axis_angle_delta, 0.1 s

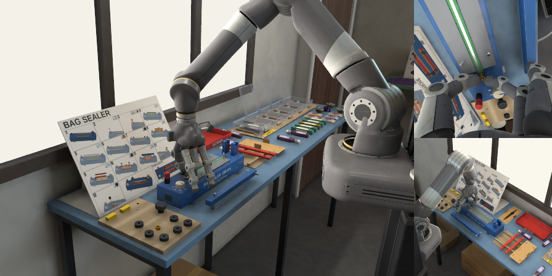R 576 -41 63, -3 2 -100, -77 63 3, 6, tips 0 -17 158, 30 99 175, 0 12 160, -30 100 175. Base. Camera 195 1032 595, 27 -90 -34, -96 -29 3

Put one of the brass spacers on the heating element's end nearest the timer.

position: 0.0 0.0 -0.4; rotation: 0.00 -0.94 0.35 0.1; gripper: 0.0; thumb: 0.0 0.5 -0.2; index: 0.0 0.0 0.0; middle: 0.0 -0.6 -0.3; ring: 0.0 0.0 0.0
base: 0.0 0.0 0.0
